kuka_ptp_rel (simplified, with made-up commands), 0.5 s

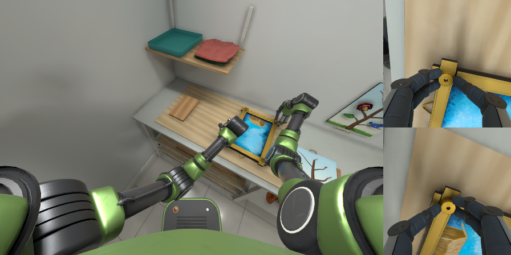R joints 35 40 67 18 -73 152, 638 -580 855, -4 1 -100, -99 12 4, 18, tips 0 -18 144, 12 16 146, -12 18 147. L joints -50 29 85 -15 -80 -159, 484 -224 855, -3 3 -100, 89 -45 -4, 19, tips 0 18 144, 12 -17 146, -12 -18 147. Torso joints 543. Base. Head 0 55. Camera 106 -3 1538, 57 0 -82, 0 -100 0

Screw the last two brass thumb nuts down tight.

R: PTP_REL {A1 2.93, A2 10.89, A3 -19.77, A4 21.20, A5 -23.38, A6 -58.16}
R: GRIP(28.0)
R: SET_thumb({thumb_x 0.0, thumb_y -4.6, thumb_z 0.2})
R: SET_index({index_x 0.0, index_y 6.1, index_z 0.4})
R: SET_middle({middle_x 0.0, middle_y 5.7, middle_z 0.2})
L: PTP_REL {A1 -3.41, A2 7.95, A3 -13.39, A4 -24.61, A5 -23.59, A6 54.19}
L: GRIP(28.1)
L: SET_thumb({thumb_x 0.0, thumb_y 5.2, thumb_z 2.0})
L: SET_index({index_x 0.0, index_y -6.7, index_z 0.3})
L: SET_middle({middle_x 0.0, middle_y -5.8, middle_z 0.5})
SET_base({forward 0.0, left 0.1, turn_left 0.05})
